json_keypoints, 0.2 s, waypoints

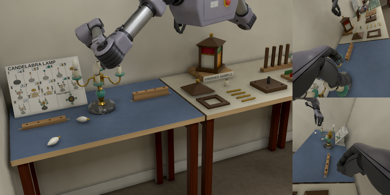R 394 -256 376, -21 25 -94, 66 75 5, 0, tips 15 41 124, 21 52 125, 5 49 125, -12 41 60, -27 39 55. L 370 310 310, -7 -7 -99, -37 93 -4, 49, tips 15 -15 124, 23 -79 125, 5 -79 125, -11 -40 66, -27 -37 59. Base. Camera -1017 1212 831, 71 -58 -40, -65 -76 -5
{"right": {"points": [420.2, -286.1, 489.1, 387.9, -263.2, 375.4, 401.0, -248.2, 376.4], "thumb": [14.9, 41.2, 124.0], "index": [20.8, 51.6, 125.2], "middle": [5.0, 49.0, 124.8], "ring": [-11.6, 41.4, 60.2], "little": [-27.3, 38.6, 55.0]}, "left": {"points": [378.7, 318.4, 429.0, 357.1, 341.5, 308.3, 382.9, 277.7, 311.1], "thumb": [14.9, -15.2, 124.0], "index": [23.4, -79.3, 125.0], "middle": [5.0, -78.9, 125.0], "ring": [-11.3, -39.9, 65.7], "little": [-27.0, -37.5, 59.3]}, "base": [0.0, 0.0, 0.000]}

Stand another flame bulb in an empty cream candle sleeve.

{"right": {"points": [420.4, -286.0, 489.2, 388.1, -263.3, 375.4, 401.3, -248.3, 376.4], "thumb": [15.8, 45.1, 122.9], "index": [20.8, 49.3, 124.5], "middle": [5.0, 48.7, 123.9], "ring": [-11.5, 41.4, 60.3], "little": [-27.3, 38.6, 55.1]}, "left": {"points": [347.5, 324.4, 392.7, 316.6, 335.8, 272.3, 351.3, 276.4, 277.5], "thumb": [15.0, -14.9, 124.0], "index": [23.9, -79.4, 125.0], "middle": [5.0, -78.5, 125.0], "ring": [-11.4, -39.9, 65.0], "little": [-27.1, -37.5, 59.3]}, "base": [0.1, 0.1, 0.000]}
